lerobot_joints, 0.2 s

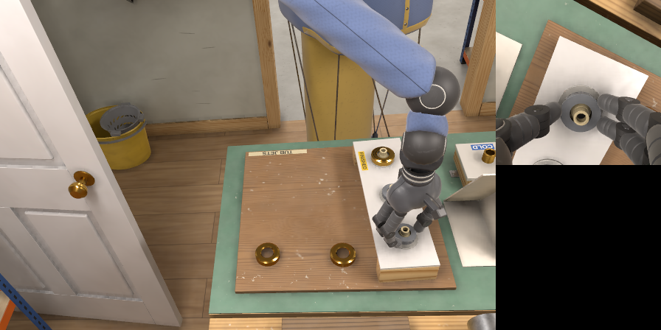R joints -54 143 33 92 -56 27 -127, 836 -418 982, -1 0 -100, -6 -100 1, 42, tips 0 -31 176, 15 32 178, -15 34 178. Torso joints 677. Base. Camera 1328 -889 1880, -68 19 -71, 39 91 -13
{"j1.pos": -53.7, "j2.pos": 143.4, "j3.pos": 32.7, "j4.pos": 91.8, "j5.pos": -56.0, "j6.pos": 27.1, "j7.pos": -127.5, "grip.pos": 27, "thumb_x.pos": 0.0, "thumb_y.pos": -31.4, "thumb_z.pos": 176.3, "index_x.pos": 15.2, "index_y.pos": 31.9, "index_z.pos": 177.8, "middle_x.pos": -15.2, "middle_y.pos": 33.6, "middle_z.pos": 177.8, "t1.pos": 677.0, "forward.pos": 0.0, "left.pos": 0.0, "turn_left.pos": 0.0}

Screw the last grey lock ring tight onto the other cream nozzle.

{"j1.pos": -54.4, "j2.pos": 142.7, "j3.pos": 34.1, "j4.pos": 91.5, "j5.pos": -57.3, "j6.pos": 26.6, "j7.pos": -117.7, "grip.pos": 18, "thumb_x.pos": 0.0, "thumb_y.pos": -26.8, "thumb_z.pos": 175.0, "index_x.pos": 15.2, "index_y.pos": 28.1, "index_z.pos": 177.1, "middle_x.pos": -15.2, "middle_y.pos": 29.5, "middle_z.pos": 177.1, "t1.pos": 676.8, "forward.pos": 0.0, "left.pos": 0.0, "turn_left.pos": 0.0}
